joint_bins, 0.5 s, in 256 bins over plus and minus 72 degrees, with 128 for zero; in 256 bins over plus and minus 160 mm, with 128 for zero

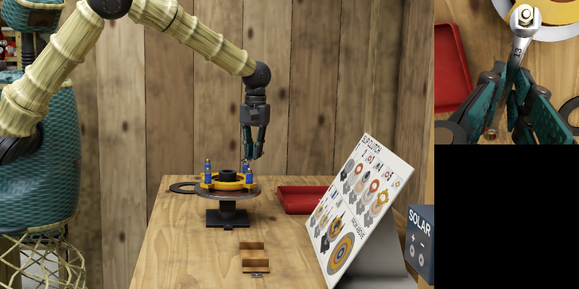R joints 141 9 32 92 -29 -61 141, 768 -35 171, -2 0 -100, -97 25 2, 13. Torso joints 498. Base. Camera 880 -1688 512, -13 97 -19, 99 14 1

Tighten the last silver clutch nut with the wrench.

128 124 122 124 135 128 144 0 128 128 128 128
